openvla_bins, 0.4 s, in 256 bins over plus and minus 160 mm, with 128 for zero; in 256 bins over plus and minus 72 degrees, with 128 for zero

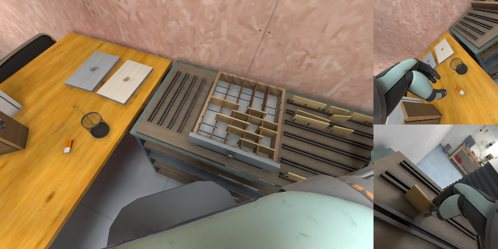R 634 186 612, -1 51 86, -52 73 -44, 1, tips 14 33 104, 17 47 105, 4 46 105. L -486 18 411, -1 51 86, -16 85 -50, 25, tips 13 -20 104, 18 -58 105, 3 -58 105. Base. Camera 677, 1 -51 -86

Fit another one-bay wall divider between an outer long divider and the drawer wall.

128 124 122 128 127 126 0 127 128 128 128 128 128 128 128 128 128 128 128 128 128 128 81 128 128 128 128 128 128 128 128 128 128 128 128
